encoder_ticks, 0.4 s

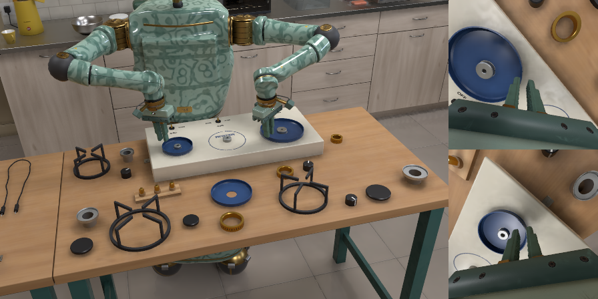R joints 96 28 -105 123 -126 85 -83, 355 -62 99, 4 10 -99, -41 -90 -10, 14. L joints 104 70 -114 128 112 -96 136, 344 316 100, -7 7 -100, 74 -66 -10, 14. Torso joints 352. Base. Camera 1799 192 947, -85 -2 -53, 0 100 -4
3144,2367,849,3449,612,3020,1098,14,3227,2839,747,3507,3321,953,3599,14,352,0,0,2048

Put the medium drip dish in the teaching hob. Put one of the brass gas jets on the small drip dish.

3189,2358,842,3236,738,3024,827,28,3211,2707,814,3342,3357,1000,3479,18,352,0,0,2048
